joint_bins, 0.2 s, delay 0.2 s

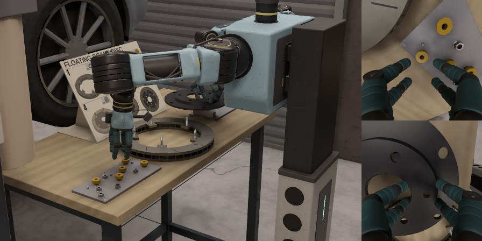R joints 92 66 -102 127 -94 83 69, 371 -227 953, -4 -1 -100, -99 13 4, 39, tips 17 -27 130, 19 29 131, -19 29 131, -19 -28 131. L joints 95 62 -114 122 75 -74 22, 403 244 903, 7 8 -99, -75 66 0, 35, tips 19 26 131, 19 -25 131, -19 -25 131, -19 25 131. Torso joints 734. Base. Camera -565 1375 1546, 52 -78 -35, -84 -55 0

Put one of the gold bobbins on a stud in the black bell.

127 94 131 119 130 127 166 56 128 128 128 128 128 128 128 128 128 128 128 128 128 128 128 128 128 128 128 80 128 128 128 128 128 128 128 128 128 128 128 128 127 128 128 128
